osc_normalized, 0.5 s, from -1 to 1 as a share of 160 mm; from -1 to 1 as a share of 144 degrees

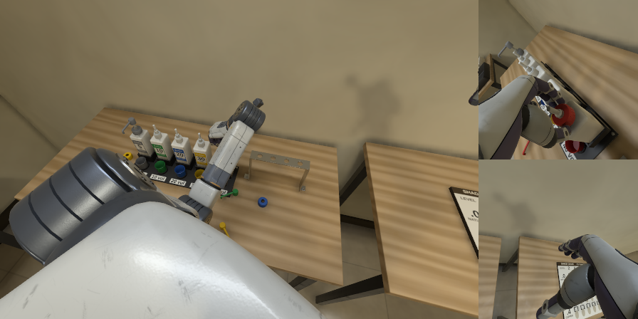R 626 -27 573, 0 0 -100, 100 0 0, 96, tips 15 -12 123, 21 106 124, 4 106 125, -13 107 122, -28 104 102. L 445 460 186, 0 3 -100, 24 -97 -3, 34, tips 14 -21 124, 24 -71 126, 6 -70 126, -10 -40 66, -22 -39 60. Base. Head 44 52. Camera 106 51 774, 44 43 -79, 69 -72 0

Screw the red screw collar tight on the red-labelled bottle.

[0.000, 0.000, 0.000, 0.000, 0.000, 0.000, -1.00, 0.000, 0.000, 0.000, 0.000, 0.000, 0.000, 0.000, 0.000, 0.000, 0.000, 0.000, 0.000, 0.000, 0.000, 0.000, 0.001, 0.003, -0.002, -0.001, -0.002, -0.358, 0.68, 0.011, -0.129, -0.034, -0.005, 0.046, -0.015, 0.000, 0.044, -0.021, 0.000, 0.000, -0.031, 0.004, -0.002, -0.025, 0.000, 0.000, 0.000, 0.000, 0.000]
